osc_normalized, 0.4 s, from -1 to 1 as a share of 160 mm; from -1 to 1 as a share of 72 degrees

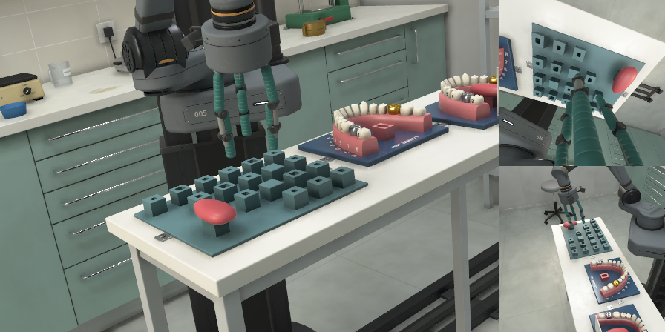R 459 38 91, -23 1 -97, 97 -2 -23, 64. Base. Camera 1458 -62 390, -94 9 -32, 14 98 -14

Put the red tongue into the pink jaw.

[0.377, -0.346, -0.038, -0.002, -0.112, 0.006, -0.06, 0.000, 0.000, 0.000]
